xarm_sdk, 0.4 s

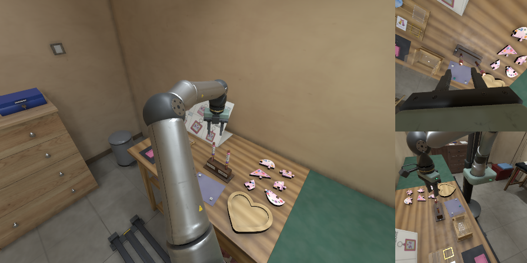R 362 -477 258, 0 0 -100, -85 -53 0, 47. Base. Camera -11 84 759, 52 -61 -60, -76 -65 0
arm.set_servo_cartesian([362.2, -477.5, 257.7, -179.8, -0.2, -58.1])
arm.set_gripper_position(364)
base.move(0.0, 0.0, 0.0)

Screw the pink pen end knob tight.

arm.set_servo_cartesian([362.5, -476.6, 291.9, -179.8, 0.0, -58.1])
arm.set_gripper_position(387)
